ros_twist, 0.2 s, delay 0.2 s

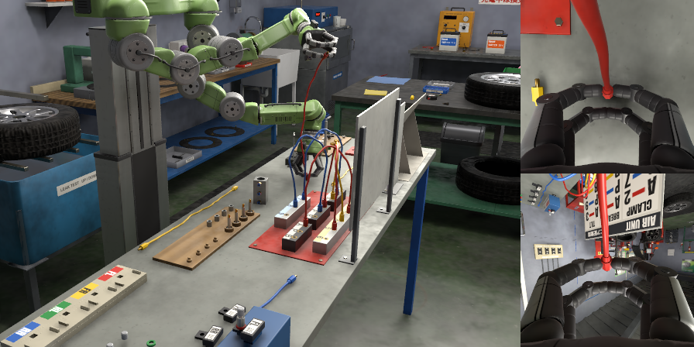R 563 185 504, 71 -64 -30, 67 75 -1, 9, tips 18 -12 132, 18 12 131, -18 5 129, -18 -5 129. L 453 326 8, 6 -28 -96, -100 -3 -5, 9, tips 19 12 130, 18 -12 130, -18 -4 130, -18 5 130. Base. Camera 1195 -1487 720, -43 84 -34, 89 46 1

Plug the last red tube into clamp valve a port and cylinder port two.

right_twist: {linear: {x: 0.000, y: -0.003, z: -0.010}, angular: {x: 0.03, y: 0.03, z: -0.02}}
right_gripper: {position: 0.000}
right_thumb: {thumb_x: 0.000, thumb_y: 0.000, thumb_z: 0.000}
right_index: {index_x: 0.000, index_y: 0.000, index_z: 0.000}
right_middle: {middle_x: 0.000, middle_y: 0.000, middle_z: 0.000}
right_ring: {ring_x: 0.000, ring_y: 0.000, ring_z: 0.000}
left_twist: {linear: {x: 0.001, y: 0.008, z: 0.010}, angular: {x: 0.03, y: 0.00, z: -0.02}}
left_gripper: {position: 0.000}
left_thumb: {thumb_x: 0.000, thumb_y: 0.000, thumb_z: 0.000}
left_index: {index_x: 0.000, index_y: 0.007, index_z: -0.004}
left_middle: {middle_x: 0.000, middle_y: 0.005, middle_z: -0.002}
left_ring: {ring_x: 0.000, ring_y: -0.002, ring_z: -0.006}
cmd_vel: {linear: {x: 0.000, y: 0.000}, angular: {z: 0.00}}
